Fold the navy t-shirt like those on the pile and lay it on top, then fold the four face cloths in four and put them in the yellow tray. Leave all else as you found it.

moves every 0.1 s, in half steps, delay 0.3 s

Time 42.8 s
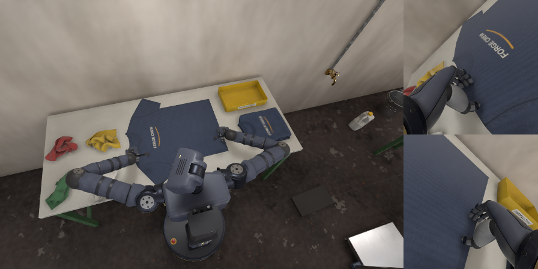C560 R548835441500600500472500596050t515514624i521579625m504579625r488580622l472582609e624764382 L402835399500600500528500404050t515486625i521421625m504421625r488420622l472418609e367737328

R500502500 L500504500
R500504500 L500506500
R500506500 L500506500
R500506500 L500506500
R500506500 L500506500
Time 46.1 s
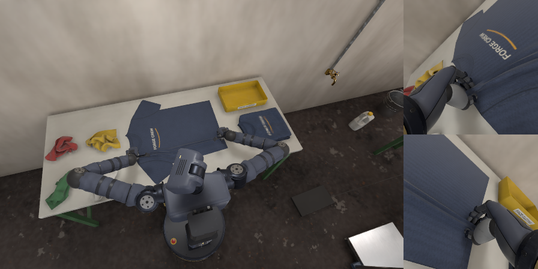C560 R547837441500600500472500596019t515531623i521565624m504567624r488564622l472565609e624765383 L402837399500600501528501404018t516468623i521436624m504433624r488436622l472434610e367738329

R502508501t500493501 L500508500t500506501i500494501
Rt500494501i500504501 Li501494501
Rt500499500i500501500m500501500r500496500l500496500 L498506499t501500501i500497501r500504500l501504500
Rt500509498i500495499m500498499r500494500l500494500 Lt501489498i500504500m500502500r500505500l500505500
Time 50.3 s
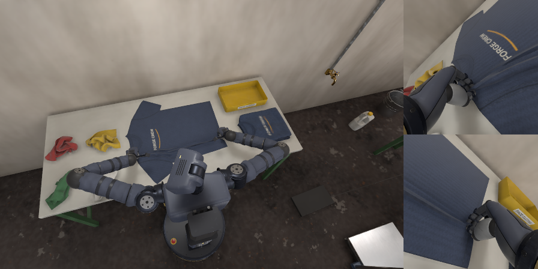C560 R547836441500600500472499596000t514543622i519557625m503556625r488552622l473554609e624765382 L402837399500600501527501404001t516458622i520442625m504442625r487445622l472444610e367738329

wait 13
R499500502 L497500503
R500490506 L495490507e506478507
R496476516 L493476512e513460511
R497464520 L494462517e514456508
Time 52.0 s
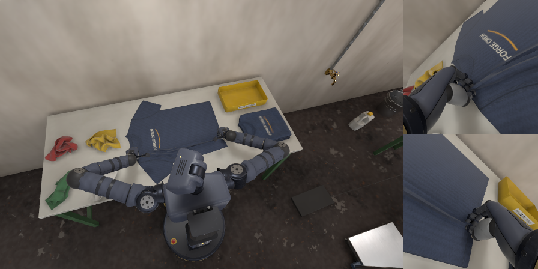C560 R548836441500600501472499596000t516542622i523557625m503556624r488552622l473554609e624765382 L402837399500600501527501404001t516458622i520442625m504442625r487445622l472444610e367738329

R495458524504500501500 L492456521504500501500e513464501
R494456528506500502500t503529485 L490456526506500502500e511468500
R492456531506500500500 L489458530504500501500e510472502
R492458533 L490458532504500501500e512472502
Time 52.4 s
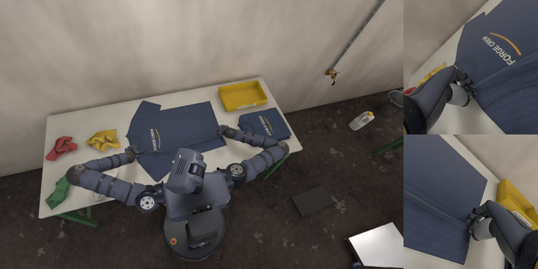C560 R547832444500600500472500596000t516543622i523557625m503556624r488551622l473554609e624764383 L401832402500600500528500404001t516458622i520442625m504442625r487445622l472444610e369731330

R491460535504500501500m501491496r500499500l500499500 L489460534506500502500e513474505
R490460537506500502500 L488460536506500502500
R490460539507500503500 L488460538506498502500i500518493
R489462541506500502500i496480492 L486462542506498502500e508488507
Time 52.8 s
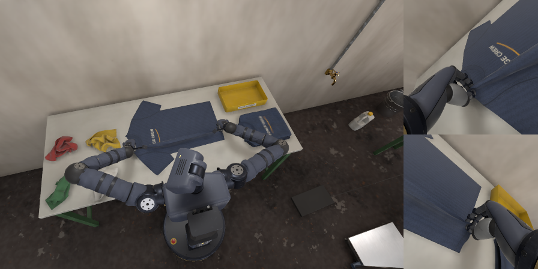C560 R545822451499600504472496596000t516543623i523557626m503556625r488551622l473554609e622762385 L399822408499600503527504404001t516458622i520442625m504442625r488446622l472444610e371725330

R489464545506502500500 L486466544506500502500e507490509
R487468546506502500500 L485468546506500500500r500501500l501501500
R487472544506500502500t505529484i504478491 L487470544506500500500m500510496
R491476541504500501500 L489476541504500501500
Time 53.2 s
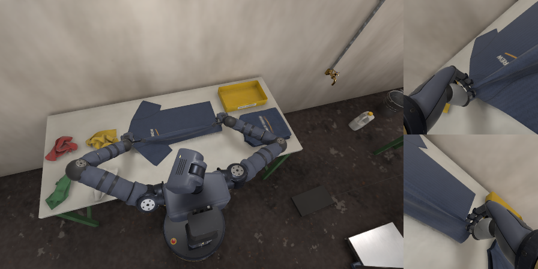C560 R543814460498600508472492596000t515543623i521558626m504556625r488551622l473553609e620761389 L396813417497600508528508404001t516458622i522442625m504441625r488446622l472444610e374720332

R492482533504500501500 L490482532504500501500
R493488523 L491488524t503472485
R496494511 L496494511
Lr500501500
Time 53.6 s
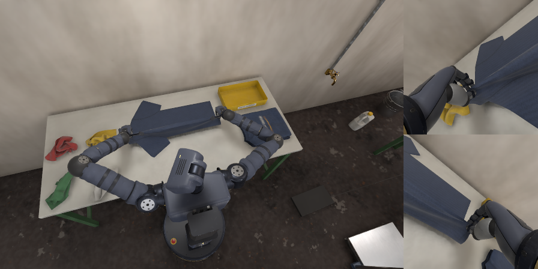C560 R540807470497599511473488595000t514543623i516558626m503556625r488551622l473553609e615761395 L393807427497599511528512405001t517458622i522442625m504442625r487446622l473445610e377717336

hold
hold
hold
hold
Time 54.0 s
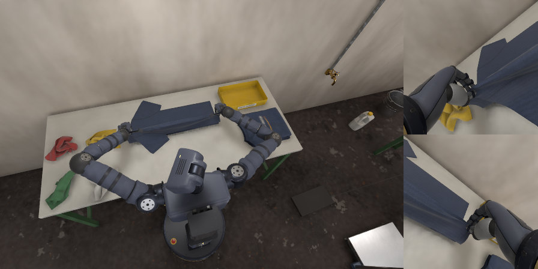C560 R539806473496599512473487595000t514543623i517558626m503556625r488551622l473553609e614761396 L392806430497599512528513405001t517458622i522442625m504442625r487446622l473445610e378716338

hold
hold
hold
hold
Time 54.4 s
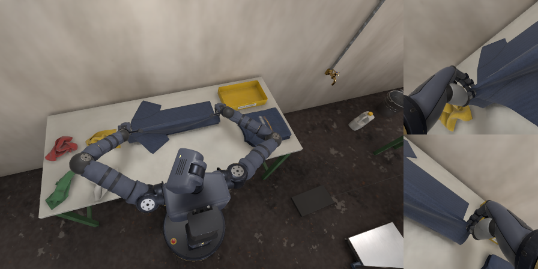C560 R539806473496599512473487595000t514543623i517558626m503556625r488551622l473553609e614761396 L392806430497599512528513405001t517458622i522442625m504442625r487446622l473445610e378716337

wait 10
R500492506503500499500 L497492507502500501500
R497484514 L495484513
R494476521504500501500 L494478521504500501500e503496503
R492470527506500502500 L492472527504500501500e499504504
R492464531506500502500 L490466532504500501500e502500505
R489462534506500502500 L488462536506500502500e503498508
R490462537506500502500 L490460537506500502500e502502507
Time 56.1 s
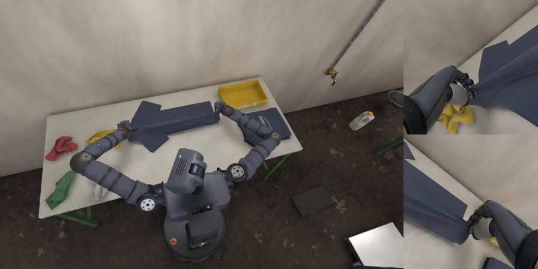C560 R538803476496599514473485595000t514543623i517558626m503556625r488551622l473553609e613760398 L391803433496599514528515405001t517458622i522442625m504442625r487446622l473445610e379715338

R490460537506500500500 L490460537506500502500e505500508
R488460536506500500500 L488462536506500502500
R490460537506500502500 L490460537506500502500e507498511
R491460535506500502500 L490460537506500500500e498508510
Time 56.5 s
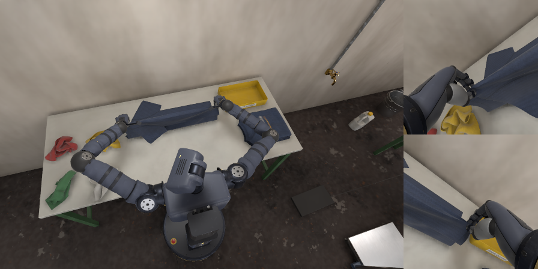C560 R536795483495598518473481594000t514543623i517559626m503556625r488551622l473553609e609758401 L389795441495598518527518406001t517458622i522442625m504442625r487446622l473445610e379715340

R489462534506500500500 L489462534506500500500e502504511
R488460536506500500500 L489462534507500503500e510496514
R490460537506500502500 L490460537507500503500e513496518
R490460537506500502500 L490458537506500502500e506504517
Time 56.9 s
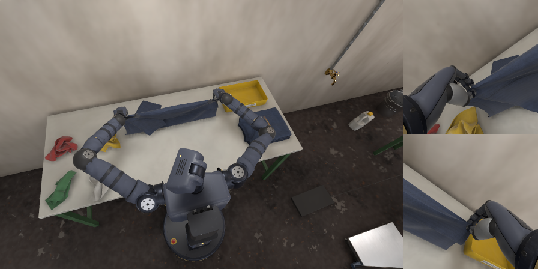C560 R534786492494597522473477594000t514543623i517559626m503556625r488551622l473553609e604756405 L387786449494597521527522406001t517458622i522442625m504442625r487446622l473445610e380715342

R491462535506500502500 L488460536506500502500e501512515
R491464531506500500500 L490464532506500502500e503510516
R491468529506500500500 L491468529506500502500
R495474524 L493476523
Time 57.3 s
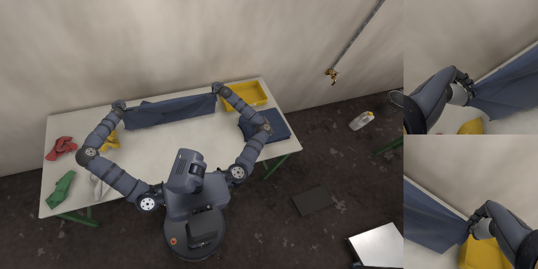C560 R531777500493596526473473592000t514543623i517559626m503556625r488551622l473553609e598754409 L385777457492596526527527407001t517458622i522442625m504442625r487446622l473445610e382715346

R498482516504502501500 L496482516
L497488507502500501500
hold
R500498500
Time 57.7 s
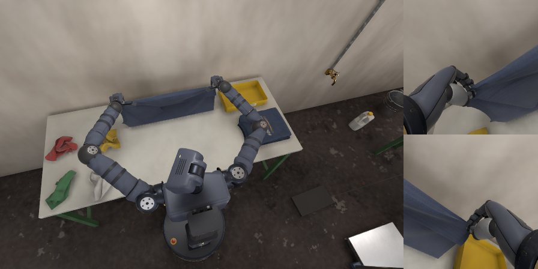C560 R529771506492595529473470591000t514543623i517559626m503556625r488551622l473553609e593751412 L383771464491595529526530408001t517458622i522442625m504442625r487446622l473445610e384717349

R500498500
L500500500
hold
hold
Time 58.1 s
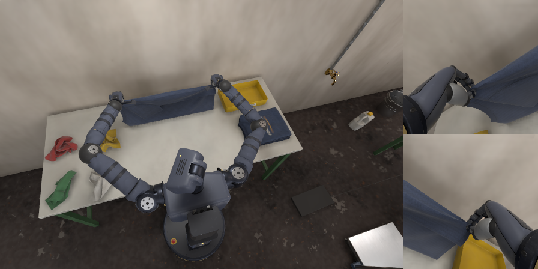C560 R529770508492595530474469591000t514543623i517559626m503556625r488551622l473553609e592751413 L382769465491595530526531409001t517458622i522442625m504442625r487446622l473445610e384717350

hold
hold
hold
hold
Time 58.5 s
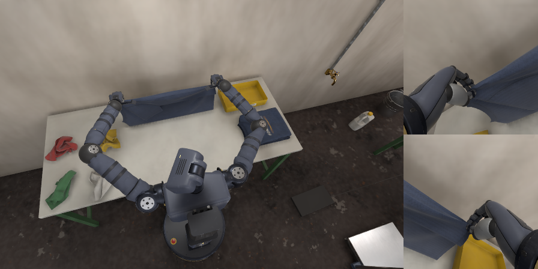C560 R529769508492595530474469591000t514543623i517559626m503556625r488551622l473553609e592751413 L382769465491595530526531409001t517458622i522442625m504442625r487446622l473445610e384717350

hold
R503502493 L503502493
R506506485 L506506485
R507510477500498500500 L507510477
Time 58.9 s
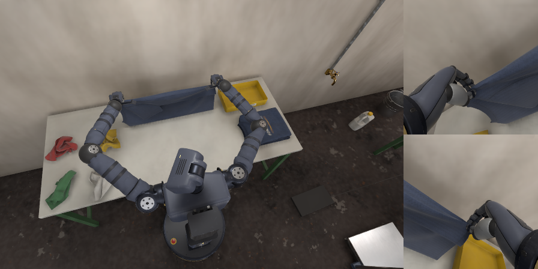C560 R529769508492595530474469591000t514543623i517559626m503556625r488551622l473553609e592751413 L382769465491595530526531409001t517458622i522442625m504442625r487446622l473445610e384717350

R509512471 L507512471501500498500
R510516468 L508516467
R509520465 L509520465
R509522465 L511524466502500501500
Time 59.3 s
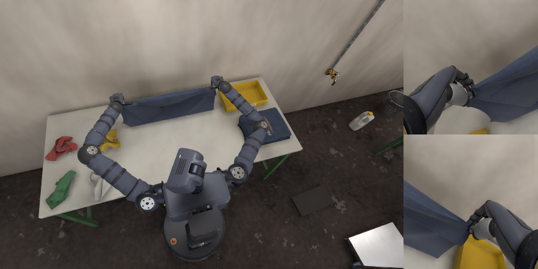C560 R530771505492595530473469591000t514543623i517559626m503556625r488551622l473553609e595752411 L383771462491595530526531409001t517458622i522442625m504442625r487446622l473445610e383716348

R510524468502500501500 L511524466
R510526468 L508524467502500501500
R510526468502500501500 L508526467
R509526469 L508528467502500501500
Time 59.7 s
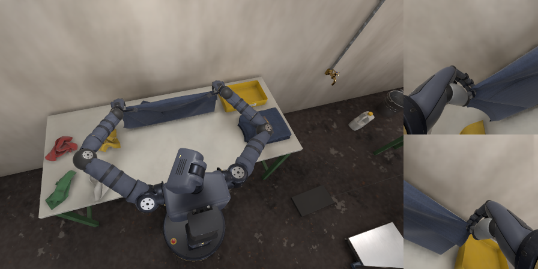C560 R532775497491595530473468591000t514543623i517559626m503556625r488551622l473553609e601754407 L385775455491595531526532409001t517458622i522442625m504442625r487446622l473445610e380716342

R509528469 L508528469i498519492
R509528469502500501500 L509530469502500501500
R509528469 L509530469
R509528469502500501500 L509530469503500499500
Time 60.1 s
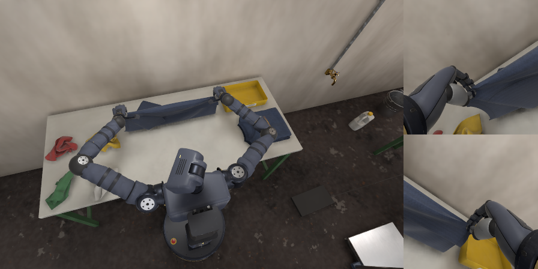C560 R534781491491594532473467590000t514543623i517559626m503556625r488551622l473553609e607756403 L387781448491594532526533409001t517458622i522442625m504441625r487446622l473445610e375720336

R509530469 L508530469
R507532471502500501500 L507532471502500501500
R507532471502500501500 L509532471
R509532471502500501500 L509532471502500501500
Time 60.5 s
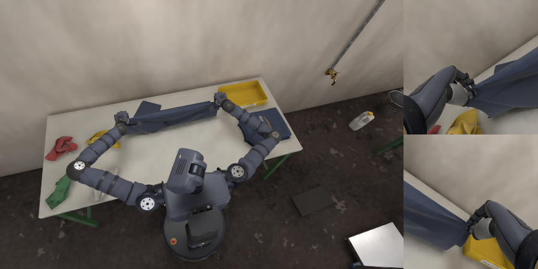C560 R536787484491594534474465590000t514543623i517559626m503556625r488551622l473553609e612759398 L389788441491594534526535410001t517458622i523442625m504441625r487446622l473445610e372725332

R509532471 L509532471
R509534471502500501500 L507532471502500501500e492516486
R509534471 L507534471e495510490
R511534472502500501500 L509532471e495512490
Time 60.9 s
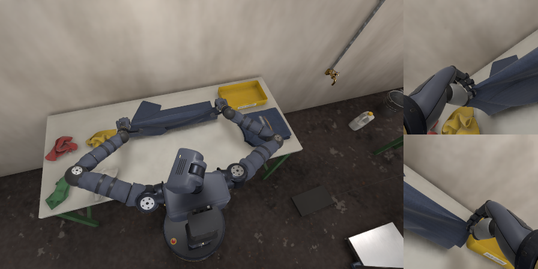C560 R538794477490593535474464589000t514543623i517559626m503556625r488551622l473553609e616761393 L391795435490593535526537411001t517458622i523442625m504441625r487446622l473445610e368730328

R509532471 L509532471502500501500e497510492
R509532471502500501500 L509534471e496508494
R509534471 L507534471502500501500e499504497
R509534471502500501500 L507534471e499506497
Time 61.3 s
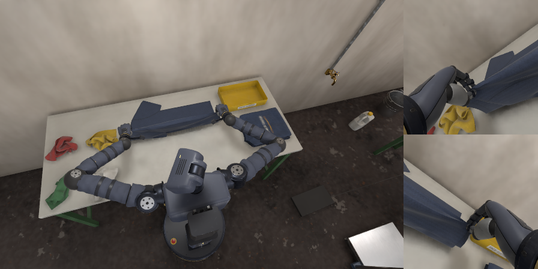C560 R540802471490593536474462589000t514543623i517559626m503556625r488551622l473553609e620763389 L393802429490593536526538411001t517458622i523442625m504441625r487446622l473445610e367734325

R508532473 L508532473502500501500e496514494
R507526477502500501500 L506524479e497512497
R505518482 L505518482e500506500
R501514487e504514491 L503516486e500502500
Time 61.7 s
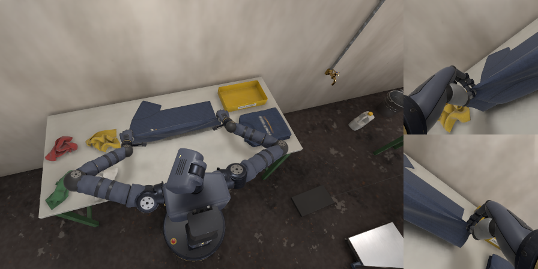C560 R541809465489592538474461588000t514543623i517559626m503556625r488551622l473553609e623764384 L395809422489592538526539412001t517458622i523442625m504441625r487446622l473445610e366735324

R502516488e504534484 L503516486502500501500e499502502
R501516487500498500500e502550477 L505514487e499500502
R501512487e501558475 L504512489e499500502
R503512486502500501500e499562470 L502512488e501500503
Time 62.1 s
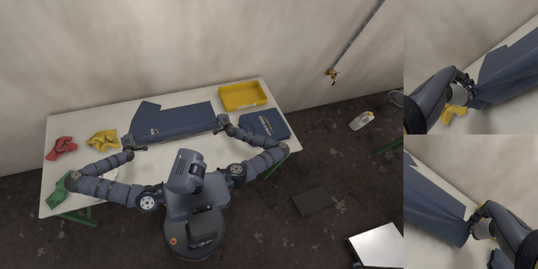C560 R542814461489592539474460588000t514543623i517559626m503556625r488551622l473553609e624766382 L396814418489592538526540412001t517458622i523442625m504441625r487446622l473445610e366737324

R502512488e495566468 L502512488e501500503
R504512489e491568467 L504512489e501502503
R508516486e483584455 L506518485502500501500e498508499
R509524478502500501500e468610432 L507524477e498512499
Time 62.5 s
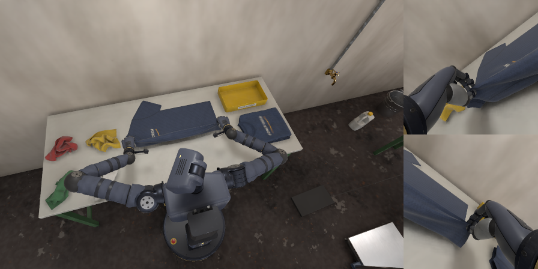C560 R543817458488591539473459587000t514543623i517559626m503556625r488551622l473553609e625778376 L397817416489591539526541412001t517458622i523442625m504441625r487446622l473445610e366737324

R511530470504502500500e454620418 L507528471503500499500e499508504
R514530469e445608415 L508530467503500499500e500504511
R511530470e443588419 L510528468502500501500e503502516
R509530469502500501500e446570424 L509528469e501508513
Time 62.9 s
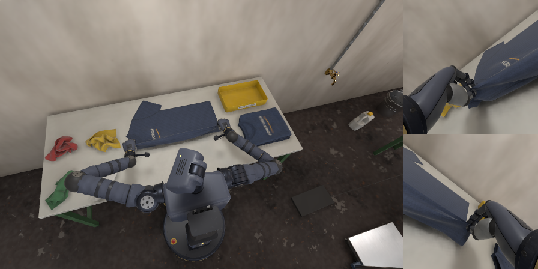C560 R544821454488591539474459587000t514543623i517559626m503556625r488551622l473553609e621797366 L398821412488591540525542413001t517458622i523442625m504441625r487446622l473445610e366739324

R509528469e450554428 L508528469502500501500e501512509
R510526468504500501500e456540430 L508526467504500501500e501510513
R508524467504502500500e464528433 L508524467504500501500e501512515
R509522469504502500500e470518439 L509522469504500501500e500516511
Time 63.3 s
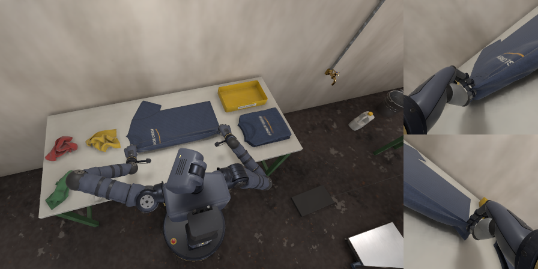C560 R546827448488590541474457587000t514544623i517559626m503556625r488551622l473553609e609817348 L400827405488590541525543413001t517458622i523442625m504441625r487446622l473445610e366740327

R507516475504500501500e479510449 L507518475e506506524
R505512481e486506463 L505514481502500501500e515490546
R504508489502500501500 L504508489502500501500e516484547
Le510492525
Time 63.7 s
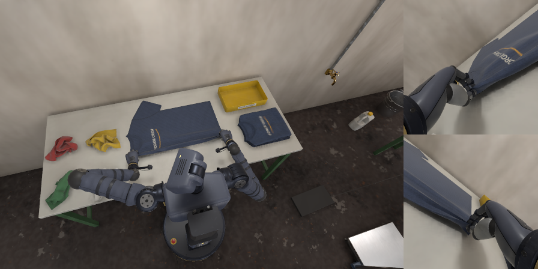C560 R549833441488589544475454585000t514544623i517559626m503556625r488551622l473553609e601823333 L402833398488589544525546415001t517457622i523442625m504441625r487446622l473445610e366743329

R501500498
hold
hold
hold
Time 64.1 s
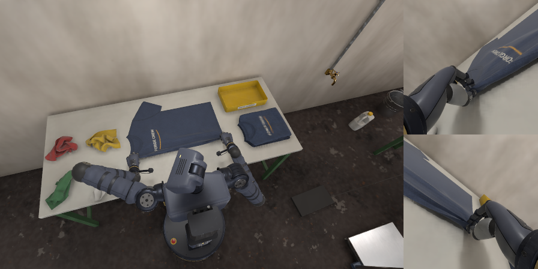C560 R549834438487588545475453585000t514544623i517559626m503556625r488551622l473553609e599824327 L403835396487588545525547415001t517457622i523442625m504441625r487446622l473445610e368741337

hold
hold
L499498497
R501496498t504523489i503481493m501493497r500501500l500501500 L499494497t501478490i497515494m500508497r500500499l499499500
R501494498t502505497i504492497m501500499r499508500l499506500 L501494498t499495498i497505498m500502499r500495500l499494500
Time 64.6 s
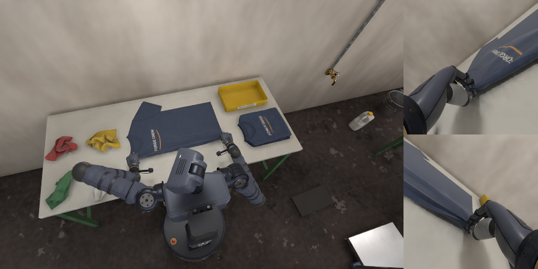C560 R549834438487588545475453585000t514544623i517559626m503556625r488551622l473553609e599824327 L403835396487588545525547415001t517457622i523442625m504441625r487446622l473445610e368741337

R501496498t501494501i503498499m501502500r500507500l500508500 L501494498t498507502i498499500m500498500r500493500l500495499
R500496500t500482502i502509499m501511500r500516500l500512500 L499494497t498517502i499490500m500491500r500488500l499489500
R499494497t499489502i501503499m500505500r500505500l500506500 L499494497t499512502i500495500m500497500r500495500l500495500
R499494497t499485501i501511500m500510500r500509499l500509500 L501494498t499515501i500489500m500491500r500491500l500489500
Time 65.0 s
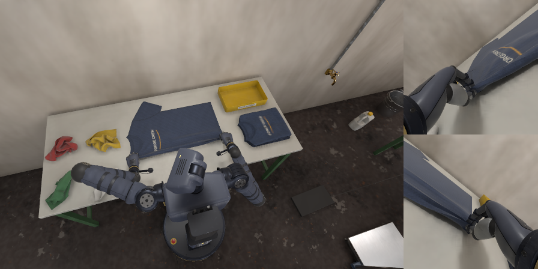C560 R549834438487588545475453585001t516542623i520559626m504557625r487555622l472556609e599823327 L403834395487588545525547415002t516458623i522441625m504441626r487444622l472442610e368740336

R501496498t500490500i500509500m500508500r500509500l500510500 L501496498t500509500i500492500m500492500r500491500l501490500
Rt500493500r500509500l500510500
L500498500
hold
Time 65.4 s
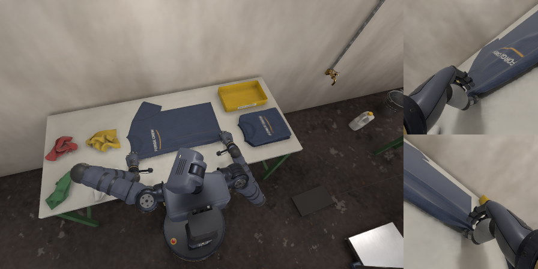C560 R549833437487588545475453585025t515526625i522566625m504566625r487565622l472567609e599823327 L403832395487588545525547415027t515474625i521432625m504433626r487433622l472432609e368739335

hold
hold
R500484500496500499500t500499500i500501500m500502500r500502500l500502500 L500486500496500499500t500501500i500499500m500499500r500499500l500498500
R499468502493500497500t500497500i500503500m500503500r500503500l500503500 L499470502492500499500t500504500i500497500m500497500r500496500l500496500e508458490
R499454502488500498500t500496500i500504500m500504500r500504500l500504500e540478558 L501456503488500498500i500496500m500496500l500496500e515434489
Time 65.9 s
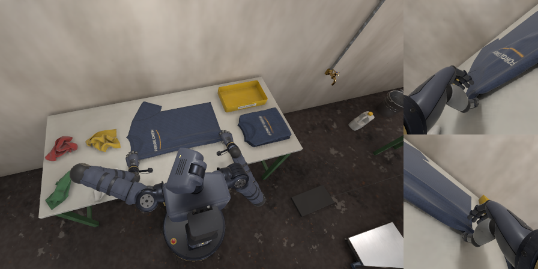C560 R549832437487588545475453585036t515521625i521572625m504572625r487573622l472575609e599823327 L403832395487588545525547415036t515479624i521427625m504427626r487427622l473425609e368739334

R499446504484500496500e549468579 L500446504486500497500e523418483
R498440510482500495500t500497500i500502500m500503500r500502500l500502500e546462592 L498440510484500496500t500502500i500498500m500498500r500498500l500498500e532410482
R495438518484500496500i500502500r500502500l500502500e545450602 L495440518484500496500t500502500i500498500m500498500r500498500l500498500e533416474
R491440531484500496500t500498500e531450610 L491442529484500496500e528432470
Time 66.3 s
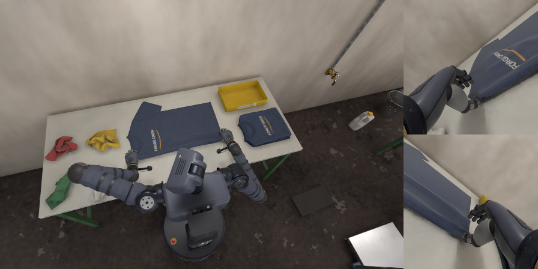C560 R549826437488591540475458587041t515519625i521575625m504575625r487575622l472577609e604821334 L402827395489591540525542413042t515482624i521425625m504425626r487424622l473422609e370731332

R488444543484500496500t500498500i500502500m500501500r500502500l500502500e506460614 L489444541484498496500t500502500e528444476
R485446556484500496500m500501500e485466614 L485446556484500496500r500499500l500499500e534450496
R481452566487500495500m500501500 L481452566484500496500i500499500m500499500e537454514
R479458571489498496500e477454600 L479458571486500497500e539460528
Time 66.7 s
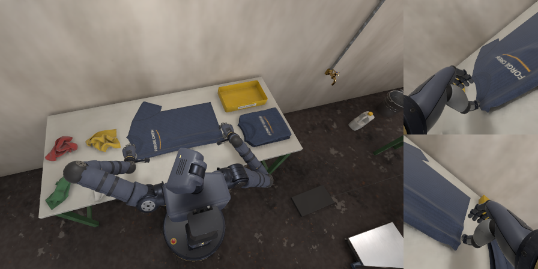C560 R548814441492595529473470592046t515516625i521577625m504578625r487578622l472580609e612811356 L402814398491595530526531409046t515484624i521422625m504422626r487422622l472420609e376713327

R480466569488500498500t500499500i500501500m500501500r500501500e476454587 L480466569489500496500t500501500r500499500l500499500e538470536
R485474556492500499500 L485476556493500497500e531480535
R486482542494500498500 L489484541494500498500e522488527
R492490521498500499500 L494490521e511496515
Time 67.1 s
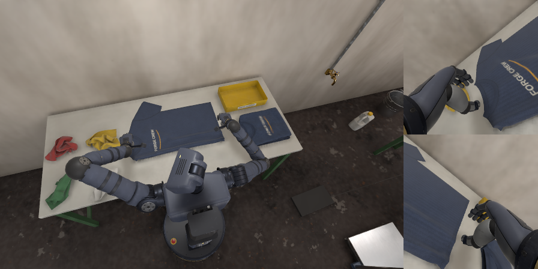C560 R544803454495598518472481594049t515515625i521579625m504579625r487579622l472581609e608803380 L398803412494598518527519406049t515485624i521421625m504421626r487421622l472419609e384703329

R498496506
hold
hold
hold
